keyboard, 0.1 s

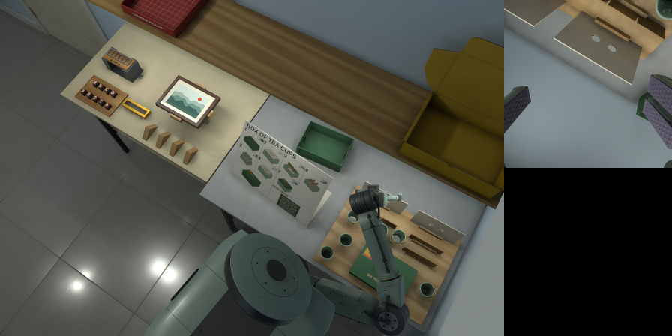R 370 1506 509, 44 82 36, -90 39 20, 120. Base. Camera 1763, -6 92 39, 100 7 0

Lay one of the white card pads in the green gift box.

> d10 f2 s4 k1 q3 l1 x40
